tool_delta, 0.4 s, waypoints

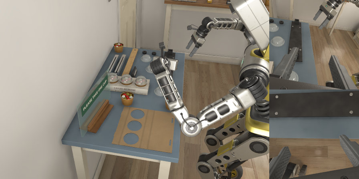R 370 780 1454, -41 91 -1, -3 0 100, 92. L 190 642 1092, 37 37 85, 92 -3 -39, 58. Base. Camera 909, 1 60 80, 100 -2 0

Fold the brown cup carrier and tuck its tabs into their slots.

R500500500500500500500 L395501561457475527500
